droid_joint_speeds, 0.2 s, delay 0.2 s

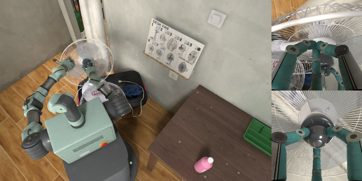R joints 21 12 -19 101 1 -61 40, 664 -213 778, 95 -9 -31, 32 13 94, 38, tips 0 -25 145, 24 14 145, -24 14 146. L joints 65 6 -70 69 40 -48 -130, 728 -100 829, 74 -47 -48, 41 -26 88, 0, tips 0 7 146, 7 -4 146, -6 -4 147. Torso joints 256. Base. Camera -398 -68 1949, 47 -26 -84, -48 -88 0

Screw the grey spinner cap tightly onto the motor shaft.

[0.00, 0.00, 0.00, 0.00, 0.00, 0.00, 0.00, 0.69, 0.000, -0.016, 0.002, 0.015, 0.010, -0.002, -0.012, 0.009, 0.002, 0.00, 0.00, 0.00, -0.01, 0.00, 0.00, 0.00, 1.00, 0.000, 0.000, 0.000, 0.000, 0.000, 0.000, 0.000, 0.000, 0.000, 0.000, 0.000, 0.000, 0.00]
